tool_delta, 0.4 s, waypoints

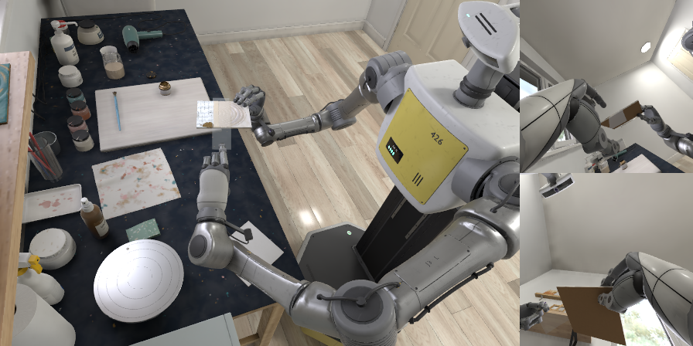R 10 665 821, -51 -37 -78, 29 -92 25, 0, tips 17 40 134, 25 58 136, 5 54 136, -11 51 131. L -37 663 580, -1 37 93, 4 93 -37, 49, tips 11 -6 134, 17 -96 135, 7 -47 80, -11 -43 72. Camera 927, 7 76 64, 100 -9 0

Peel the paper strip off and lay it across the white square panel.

R502502503500501500500t494520493i497486494m500492495r500495498 L500500500t500500500i500500500m500500500r500500500
